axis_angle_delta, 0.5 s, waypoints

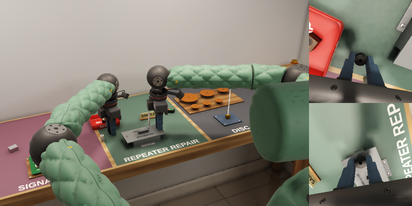R 816 -308 830, 0 0 -100, -88 48 0, 23. L 953 -169 796, 0 0 -100, -99 15 0, 24. Camera -88 461 1560, 68 -56 -47, -64 -76 -2

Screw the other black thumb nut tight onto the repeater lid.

right position: 0.1 0.0 -0.2; rotation: 0.00 0.00 -1.00 63.8; gripper: 0.0
left position: 0.0 0.0 0.1; gripper: 0.0
